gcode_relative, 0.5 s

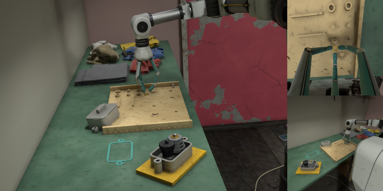R 580 -405 35, 0 0 -100, -50 -87 0, 22, tips 0 -17 200, 15 9 200, -15 9 200. Base. Camera 443 1108 608, 9 -93 -37, -99 -7 -8

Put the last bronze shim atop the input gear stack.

G91 G1 X0.2 Y0.5 Z-15.6 A0.0 B0.0 C0.0 S22.8
